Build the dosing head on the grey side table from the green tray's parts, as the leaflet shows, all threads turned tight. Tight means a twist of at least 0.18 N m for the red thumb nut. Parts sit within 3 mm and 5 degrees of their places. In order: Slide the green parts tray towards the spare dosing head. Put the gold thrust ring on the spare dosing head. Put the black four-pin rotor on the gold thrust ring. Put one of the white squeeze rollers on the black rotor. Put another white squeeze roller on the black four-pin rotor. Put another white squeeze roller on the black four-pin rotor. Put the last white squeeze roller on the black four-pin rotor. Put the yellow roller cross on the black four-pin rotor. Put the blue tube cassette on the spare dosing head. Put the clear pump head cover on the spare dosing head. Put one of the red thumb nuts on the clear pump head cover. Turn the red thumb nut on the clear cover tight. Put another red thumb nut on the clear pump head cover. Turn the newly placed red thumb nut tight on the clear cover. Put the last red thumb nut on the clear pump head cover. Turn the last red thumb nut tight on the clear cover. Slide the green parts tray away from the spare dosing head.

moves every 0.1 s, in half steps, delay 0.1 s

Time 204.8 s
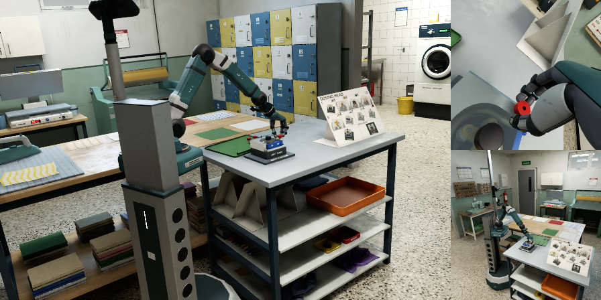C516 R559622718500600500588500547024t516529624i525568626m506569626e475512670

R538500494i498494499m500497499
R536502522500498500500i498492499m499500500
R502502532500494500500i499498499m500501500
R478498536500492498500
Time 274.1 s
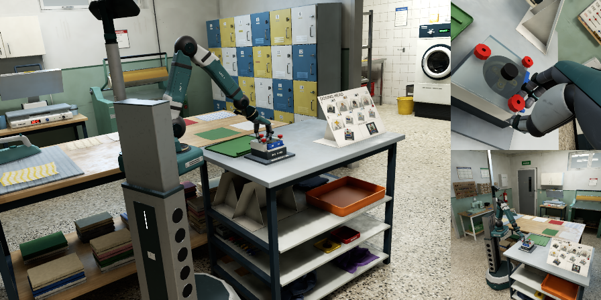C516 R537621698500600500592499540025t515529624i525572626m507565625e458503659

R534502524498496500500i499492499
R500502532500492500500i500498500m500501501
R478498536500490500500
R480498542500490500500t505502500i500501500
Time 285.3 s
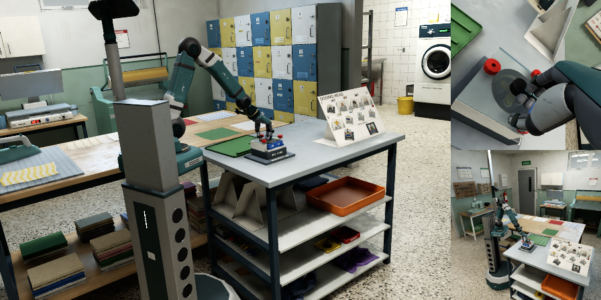C516 R539622707500600500588500547019t519531624i523564625m506565625e462505663

Rt496496500i501504500m500501500
R500500498498496498500t497493501i501509501m500504500
R496500496494488494500t497493500i501510501
R494500496490482492500t498494500i501510501
R492502494486476490500i501509501
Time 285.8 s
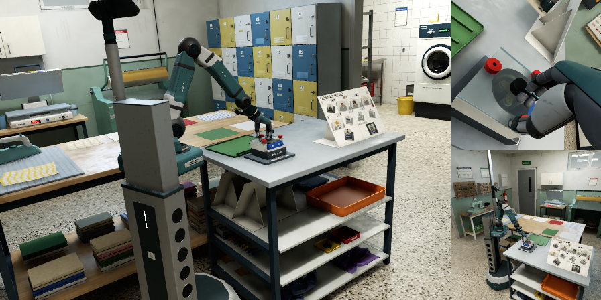C516 R538622707502600498587499550027t516525624i524566625m506568625e462505662

R492502494484474488500
R492502492484474486500t499500500
R496502490484474488500t500502500
R498502488484476488500i500498500
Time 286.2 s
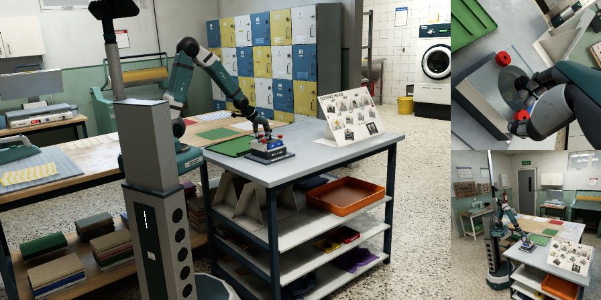C516 R537622705511599489577498564035t515522624i524574626m506569625e460504662

R498500488486478488500i499495500
R500500490488482490500
R500500494492488494500
hold
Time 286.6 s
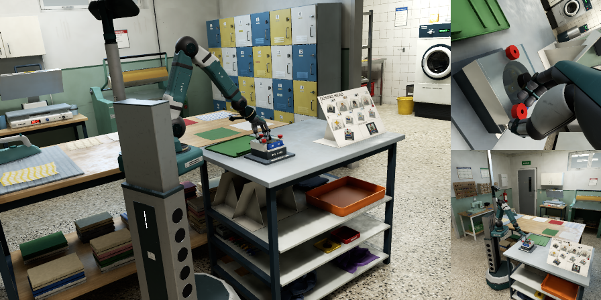C516 R537622703522596482566499575031t515524624i524571626m506569625e459504661

Ri500499500
hold
Ri500498500m500499500
Rt500504500i500494500m500495500
hold
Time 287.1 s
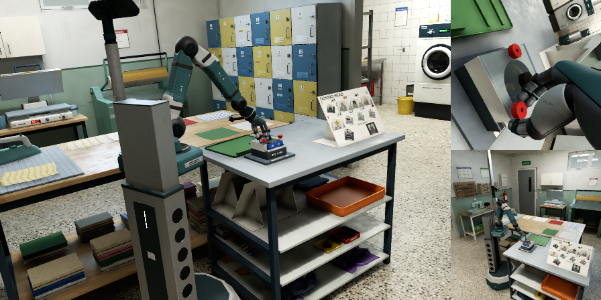C516 R537622702523595480564500577030t515524624i524569626m506569625e459504661

Rt500504500i500494500m500495500
Rt500504500m500495500
Rt500504500i500499499m500495500
Rt501504499i500496499m500498499
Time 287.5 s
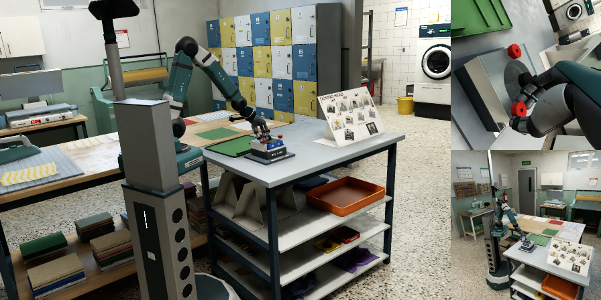C516 R538622703523595481564500577020t515528624i524564626m507563626e459504661

Rt501513496i499491497m499494497
Rt502522492i498486496m499490495
R500500498504508504500t503524491i498486495m499488494
R502498498510518510500t503524491i497485495m500488495
R502498498514526514500
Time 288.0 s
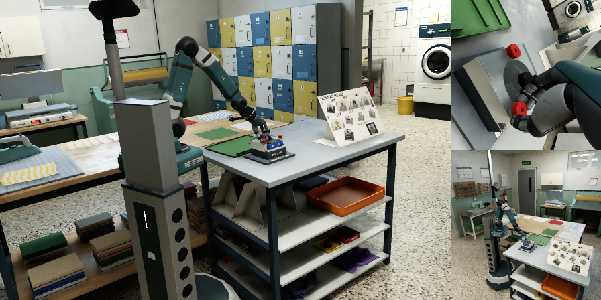C516 R537622702521596482567500574017t514531624i525562625m506562625e459504661

R502498498516530516500
R502498498516530514500
R502498498516530512500
R502498496518530512500t508524492
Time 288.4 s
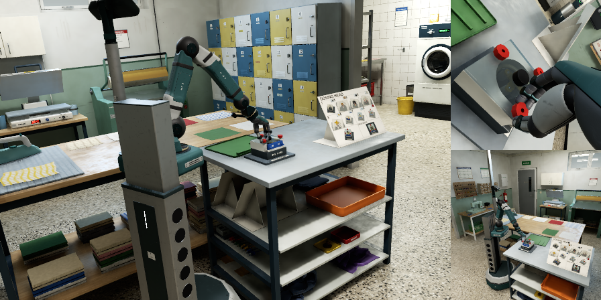C516 R538622703508599490581500559016t511530624i523561625m507562625e460504661

R502498496518530510500
R500498496514522508500t511525491i498488496
R500498498
hold
